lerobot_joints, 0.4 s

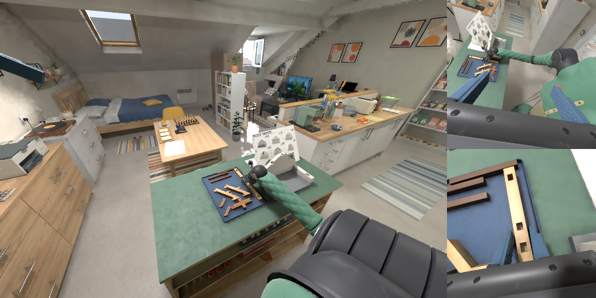R joints -11 40 13 111 -147 68 15, 650 -613 885, 58 -10 -81, -18 -98 0, 29. L joints 73 28 -22 124 -57 89 3, 476 52 1588, -26 -81 -53, -96 26 9, 110. Torso joints 830. Base. Camera 134 -56 1610, 68 -50 -54, -59 -81 0
{"right_j1.pos": -10.8, "right_j2.pos": 39.7, "right_j3.pos": 13.3, "right_j4.pos": 110.7, "right_j5.pos": -146.6, "right_j6.pos": 68.0, "right_j7.pos": 14.5, "right_grip.pos": 26, "left_j1.pos": 73.5, "left_j2.pos": 27.7, "left_j3.pos": -21.8, "left_j4.pos": 124.3, "left_j5.pos": -56.9, "left_j6.pos": 88.9, "left_j7.pos": 2.7, "left_grip.pos": 100, "t1.pos": 829.7, "forward.pos": 0.0, "left.pos": 0.0, "turn_left.pos": 0.0}

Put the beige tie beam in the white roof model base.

{"right_j1.pos": -10.7, "right_j2.pos": 39.7, "right_j3.pos": 13.3, "right_j4.pos": 110.4, "right_j5.pos": -146.6, "right_j6.pos": 67.9, "right_j7.pos": 14.4, "right_grip.pos": 0, "left_j1.pos": 73.4, "left_j2.pos": 27.7, "left_j3.pos": -21.8, "left_j4.pos": 124.3, "left_j5.pos": -56.9, "left_j6.pos": 88.9, "left_j7.pos": 2.7, "left_grip.pos": 100, "t1.pos": 829.7, "forward.pos": 0.0, "left.pos": 0.1, "turn_left.pos": 0.0}
